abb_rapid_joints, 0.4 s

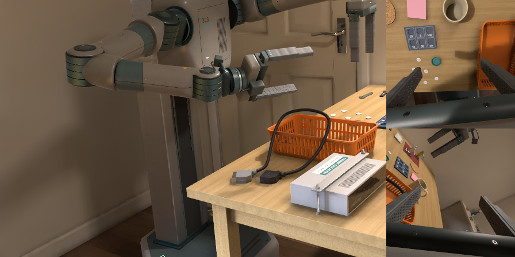R joints 65 84 -75 104 4 36 25, 615 -375 282, 57 82 -3, 51 -33 79, 128. L joints 100 7 -82 70 -84 102 -116, 668 -22 260, 0 0 -100, 0 -100 0, 128. Torso joints 656. Camera 1199 -1677 594, -56 77 -30, 82 56 -10
T_ROB_R: MoveAbsJ [64.9,84.5,-74.7,103.7,4.4,36.4,24.7], vmax, fine, tool0;
T_ROB_R: g_MoveTo 128.0;
T_ROB_L: MoveAbsJ [99.8,7.4,-82.2,70.3,-83.8,101.7,-115.7], vmax, fine, tool0;
T_ROB_L: g_MoveTo 128.0;
Set_torso [656.2];

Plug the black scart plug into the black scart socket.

T_ROB_R: MoveAbsJ [78.4,76.0,-85.9,98.9,-24.0,57.2,25.3], vmax, fine, tool0;
T_ROB_L: MoveAbsJ [99.9,7.4,-82.2,70.3,-83.8,101.7,-115.7], vmax, fine, tool0;
Set_torso [655.4];
